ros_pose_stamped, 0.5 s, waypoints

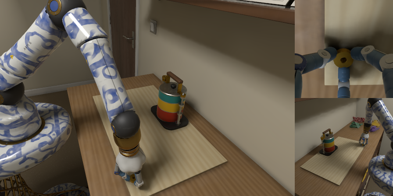R 386 -304 29, 10 0 -99, 90 -43 9, 23, tips 0 -20 147, 17 10 147, -16 10 147. Base. Camera 242 -639 589, 39 74 -54, 90 -44 5
pose: {position: {x: 0.3855, y: -0.3044, z: 0.0294}, orientation: {x: 0.843, y: 0.535, z: 0.043, w: 0.026}}
gripper: {position: 0.0228}
thumb: {thumb_x: 0.0000, thumb_y: -0.0197, thumb_z: 0.1469}
index: {index_x: 0.0169, index_y: 0.0097, index_z: 0.1465}
middle: {middle_x: -0.0164, middle_y: 0.0095, middle_z: 0.1468}
base: {forward: 0.0000, left: 0.0000, turn_left: 0.000}

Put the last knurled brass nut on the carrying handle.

pose: {position: {x: 0.3894, y: -0.3028, z: 0.1096}, orientation: {x: 0.843, y: 0.535, z: 0.043, w: 0.026}}
gripper: {position: 0.0076}
thumb: {thumb_x: 0.0000, thumb_y: -0.0151, thumb_z: 0.1449}
index: {index_x: 0.0130, index_y: 0.0069, index_z: 0.1445}
middle: {middle_x: -0.0105, middle_y: 0.0059, middle_z: 0.1441}
base: {forward: 0.0002, left: 0.0001, turn_left: 0.000}
